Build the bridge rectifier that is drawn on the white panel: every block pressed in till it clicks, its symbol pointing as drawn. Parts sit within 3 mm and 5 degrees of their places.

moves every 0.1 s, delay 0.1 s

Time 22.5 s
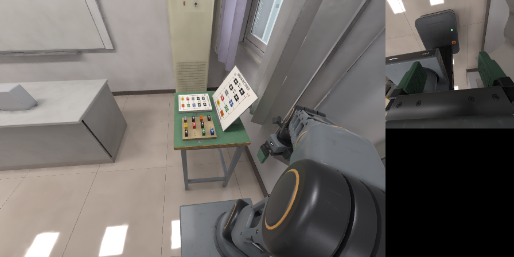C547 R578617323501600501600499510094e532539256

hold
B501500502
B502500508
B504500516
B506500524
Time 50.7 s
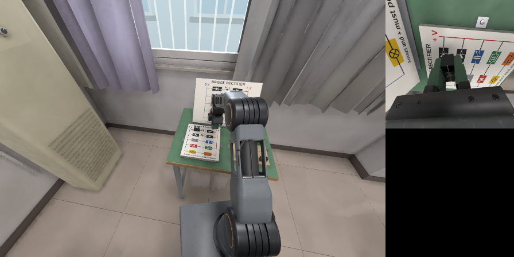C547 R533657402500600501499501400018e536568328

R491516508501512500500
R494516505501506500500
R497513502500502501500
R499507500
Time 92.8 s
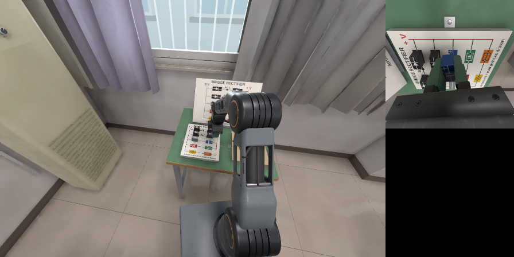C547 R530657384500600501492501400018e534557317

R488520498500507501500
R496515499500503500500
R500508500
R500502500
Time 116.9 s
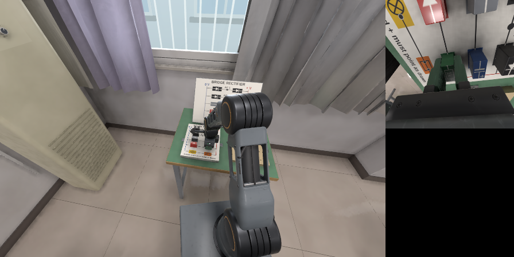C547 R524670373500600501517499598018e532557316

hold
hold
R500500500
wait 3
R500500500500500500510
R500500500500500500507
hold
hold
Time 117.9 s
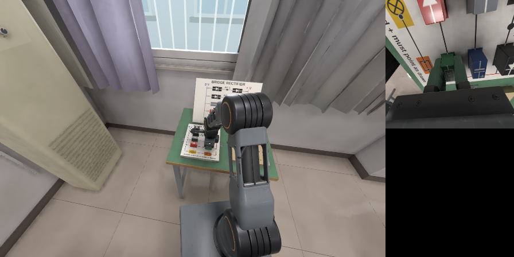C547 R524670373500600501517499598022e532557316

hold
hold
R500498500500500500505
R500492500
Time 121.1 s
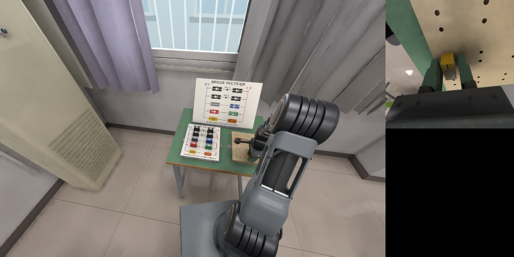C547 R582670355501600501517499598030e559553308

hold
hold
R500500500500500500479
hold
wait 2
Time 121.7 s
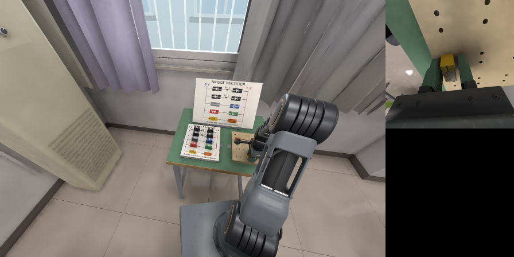C547 R582671355501600501517499598027e559553308

hold
hold
R500499500
R500494500
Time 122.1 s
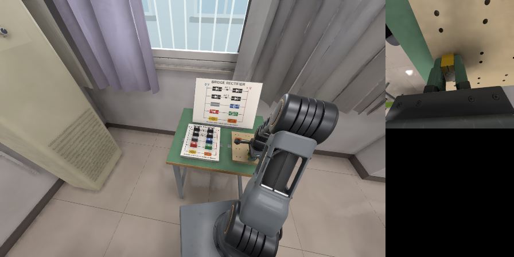C547 R582671355501600501517499598018e559553308

R499487500
R498479500
R494472501
R480470503
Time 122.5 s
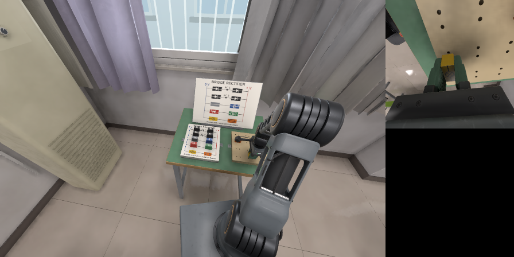C547 R581662355501600501517499598018e556550303

R465473504
R455483506
R450492507
R448498507
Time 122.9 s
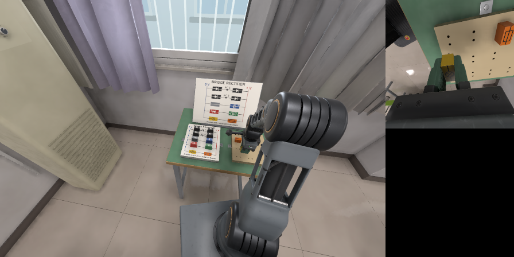C547 R563654358501600501517499598018e547545298

R447500507
R447501507
R446501507
R446501507
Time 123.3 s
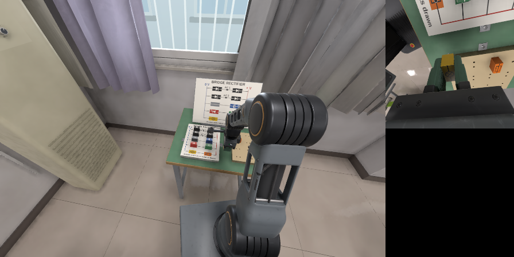C547 R540654360501600501517499598018e539545299

R447500507
R447500508
R447502508
R449506508
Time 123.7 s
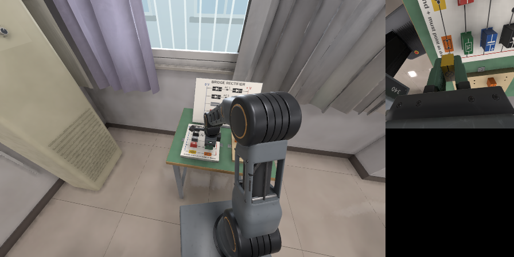C547 R517654363501600501517499598018e531547302

R453511507
R463518505
R475523504
R487521503
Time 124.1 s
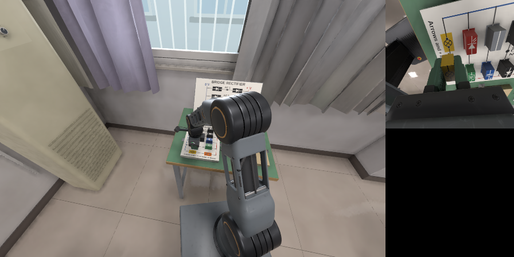C547 R501661366500600501517499598018e523552308

R495515501
R499508500
R500503500
hold
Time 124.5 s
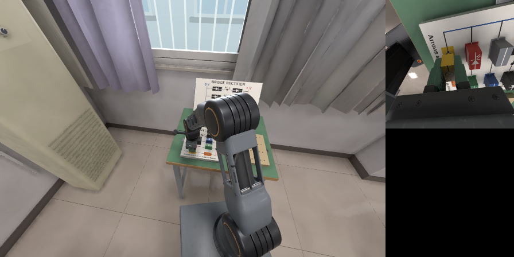C547 R500665366500600501517499598018e521554310

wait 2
R500501499500501500500
R500503499
R500505500
R500506500
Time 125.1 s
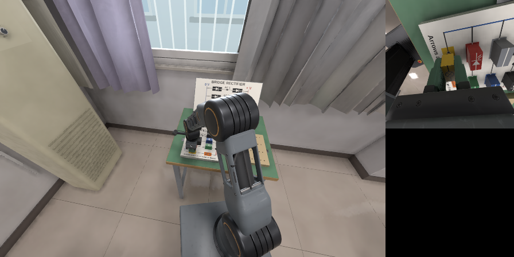C547 R500666366500600501518499598018e521555311

R500506500
R500506500501500500500
R500505500
R500505500
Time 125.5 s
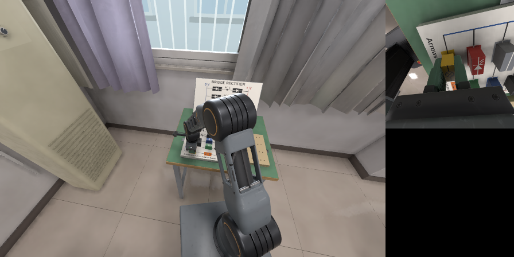C547 R500669366500600502518498598018e521556312

R500506501
R500506501
R500506501
R500509501
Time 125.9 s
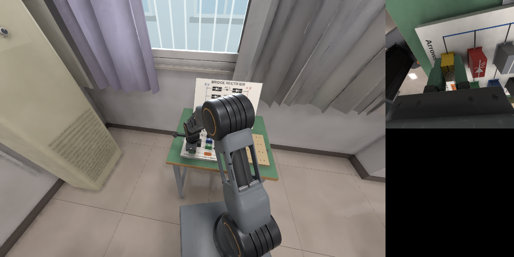C547 R499670366500600502518498598018e520556313

R500511501
R500500501
hold
hold
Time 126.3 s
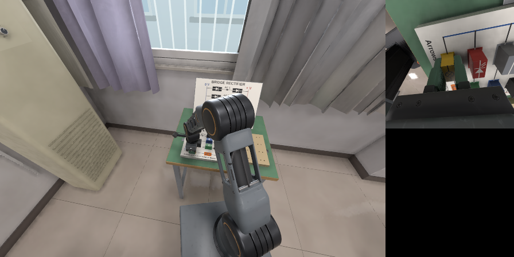C547 R500670366500600502518498598018e520556313

hold
hold
hold
R500499501
R500498501
hold
hold
R500500500500500500500
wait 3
R500500500500500500510
R500500500500500500507
hold
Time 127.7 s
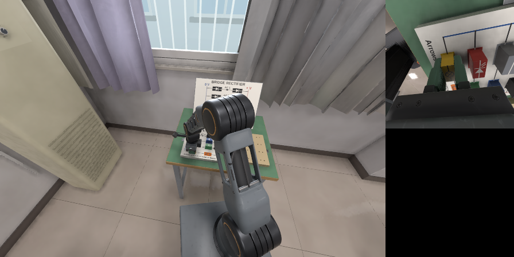C547 R500670366500600501518499598018e520556313

hold
hold
hold
R500498500500500500505
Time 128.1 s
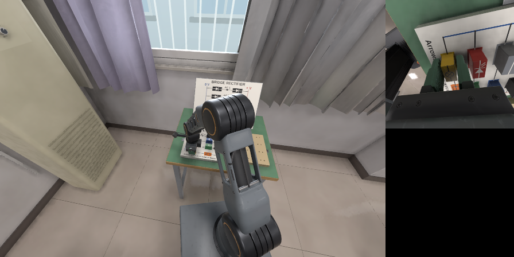C547 R500670366500600501518499598025e520556313

R500492500
R502484501
R505478502
R514477504
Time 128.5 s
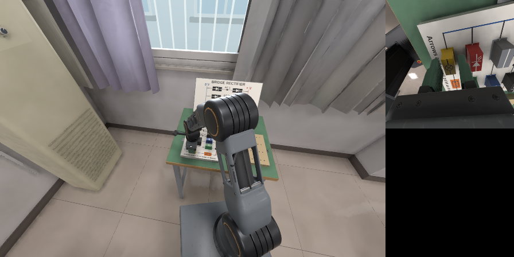C547 R501663366500600502518498598030e522554310

R528480507
R539486510
R546493513
R548498514
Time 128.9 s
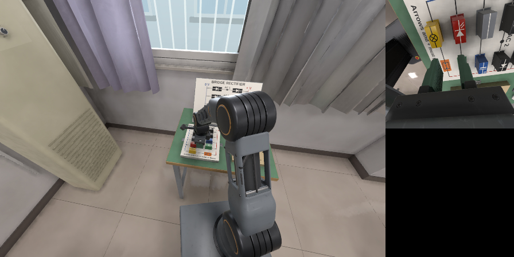C547 R518658371500600502518498598030e530551308

R549500514
R550500514
R549500514
R550500513
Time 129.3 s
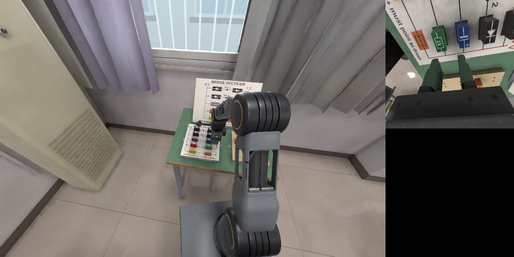C547 R537658376500600501518499598030e538552311

R550500514
R549501514
R546502513
R543503512
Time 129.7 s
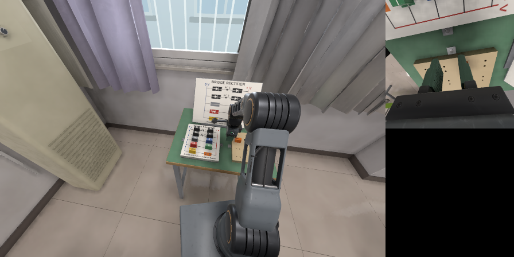C547 R558658382500600501518499598030e547556315

R536506510
R526510507
R515511505
R507509503500500500500
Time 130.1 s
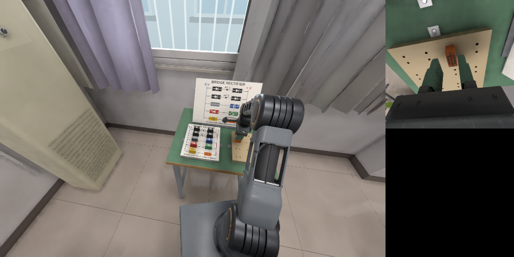C547 R570662385500600501518499598030e553560319

hold
hold
R500500499
hold
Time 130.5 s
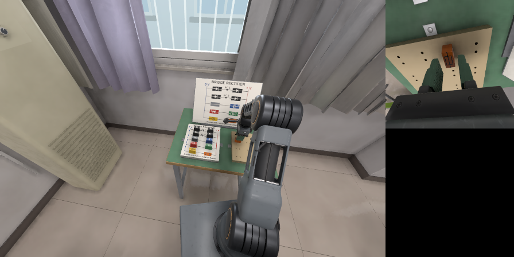C547 R571663385500600501518499598030e553561319

R500502500
R499506500
R498511500
R499514499
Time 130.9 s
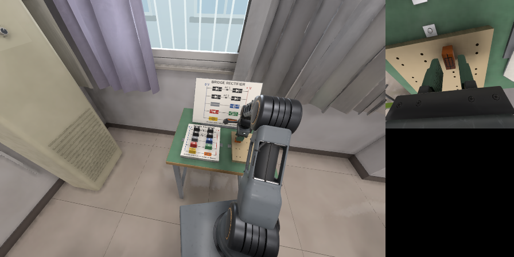C547 R570665385500600501518499598030e553562321

R500513499
R500511500
R500508500
R500504500
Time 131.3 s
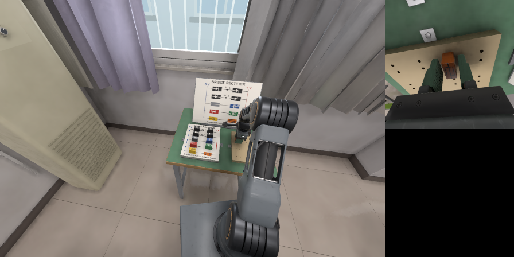C547 R570670385500600501518499598030e554564322

R500502500
hold
hold
R500500500500500500479
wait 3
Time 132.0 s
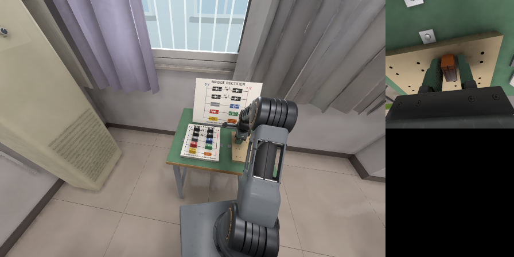C547 R570671385500600501518499598030e554565323

hold
hold
R500499500
R500495500
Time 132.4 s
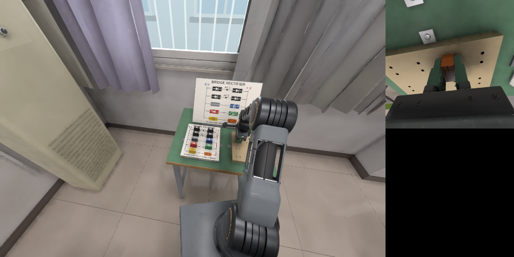C547 R570671385500600501518499598018e554565323

R500490500
R499482500
R497475499
R488472494
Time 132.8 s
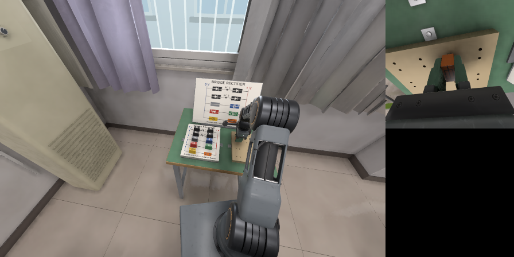C547 R570663385500600501518499598018e553561319

R476472488
R465478483
R458488480
R455496478
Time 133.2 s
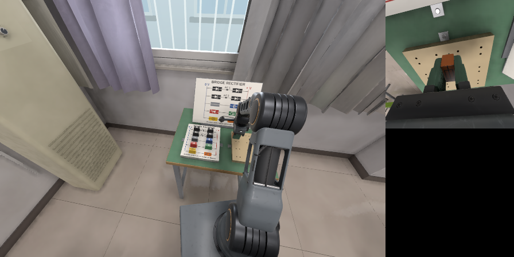C547 R559655379500600502518498598018e546553311

R454499478
R455500478
R455501478
R456506479
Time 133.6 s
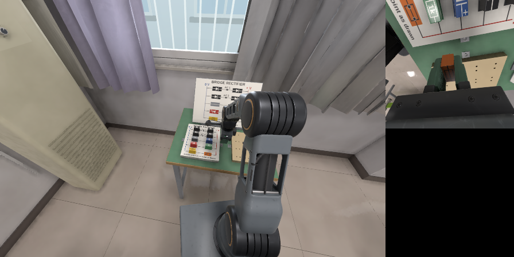C547 R539654370500600501518499598018e538548304

R460512481
R469518485
R479522490
R489520494
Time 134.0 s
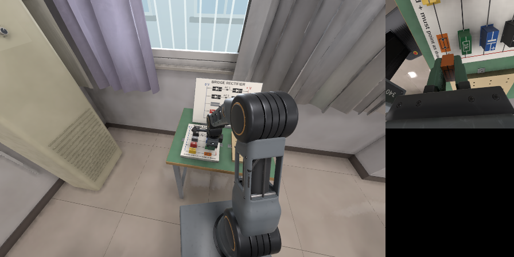C547 R524660363500600501518499598018e532549305

R496515498
R499508499
R500503500
hold
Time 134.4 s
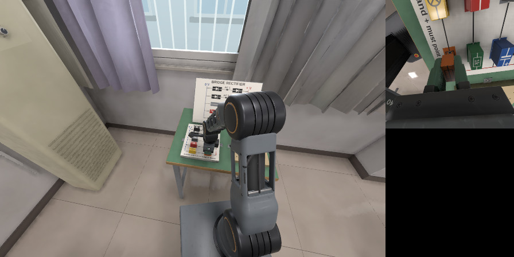C547 R521665361500600501518499598018e531550307

hold
R501500501
R501501501
R501502501
R501504501
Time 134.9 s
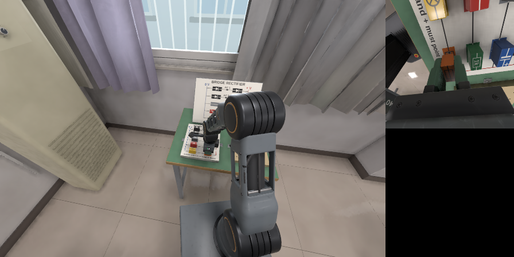C547 R522666362500600501518499598018e531551308

R501505501
R500506500
R500506500
R500506501
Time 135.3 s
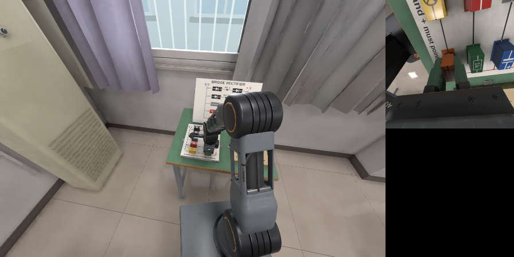C547 R522668362500600501518499598018e531552310

R500505501
R500505501
R500505501
R500506500
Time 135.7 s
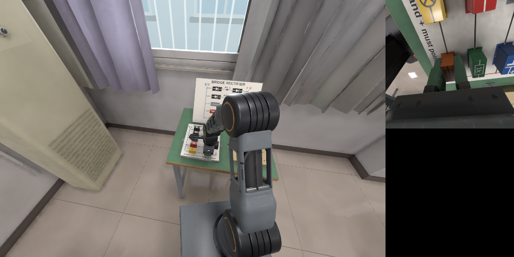C547 R522670362500600501518499598018e531553311

R500508501
R500511501
R500500501
hold
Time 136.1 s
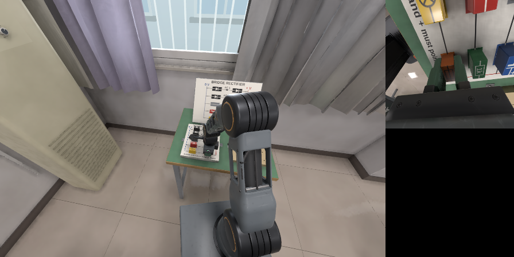C547 R522670363500600501518499598018e531553312

hold
hold
hold
hold
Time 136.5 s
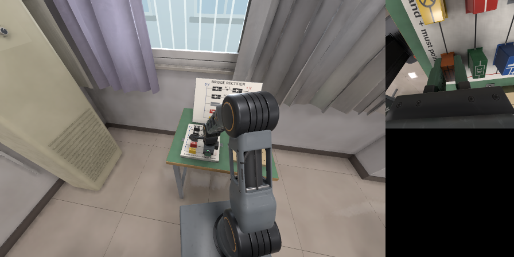C547 R522670362500600501518499598018e531553311

R500499501
R500498501
hold
hold
R500500500
hold
hold
hold
R500500500500500500510
R500500500500500500507
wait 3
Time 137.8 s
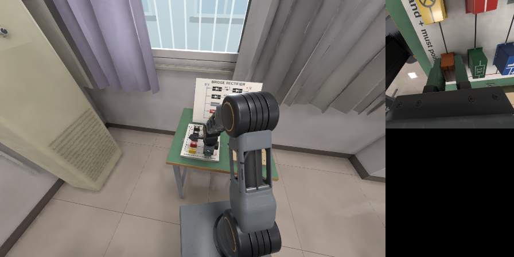C547 R522670362500600501518499598028e531553311

hold
R500498500500500500505
R500493500
R500486500
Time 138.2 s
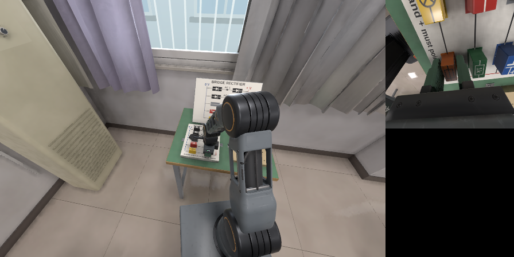C547 R522668362500600501518499598026e531552310

R500479500
R502473499
R505466497
R510463493500500500530
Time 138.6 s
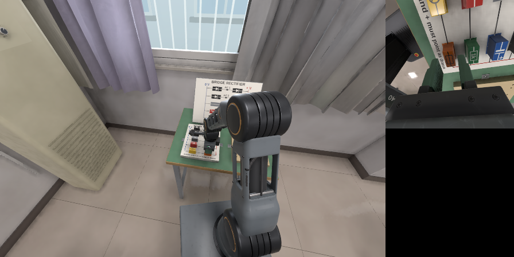C547 R523655361500600502518499598035e533547302

R518464487
R525467483
R528474481
R528481481
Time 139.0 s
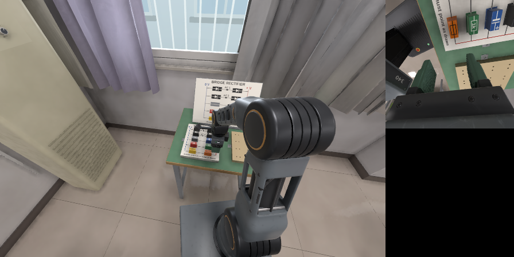C547 R532643355499600502518498598060e537541287

R525487482
R520491486
R514495490
R509498494
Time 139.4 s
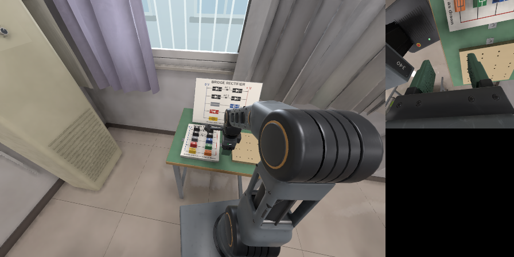C547 R541639348499600502518498598060e539539279

R504499498
hold
hold
hold
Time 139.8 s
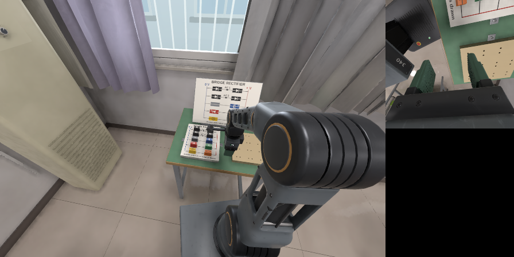C547 R542638348500600501518499598060e539539278

hold
hold
hold
hold
